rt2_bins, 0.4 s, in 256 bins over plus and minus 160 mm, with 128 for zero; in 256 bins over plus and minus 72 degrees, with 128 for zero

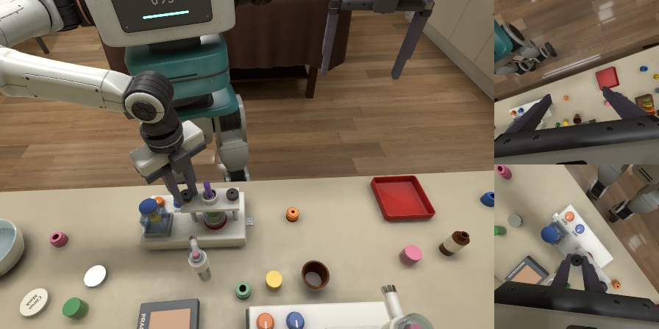R 445 -41 165, 0 0 -100, -49 87 0, 26. L 379 361 362, 0 0 -100, 40 92 0, 128. Base. Camera 819 29 663, -64 13 -76, 24 97 -4

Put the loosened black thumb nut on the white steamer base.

0 128 128 129 128 128 172 222 128 128 128 128 128 128 0 128 128 128
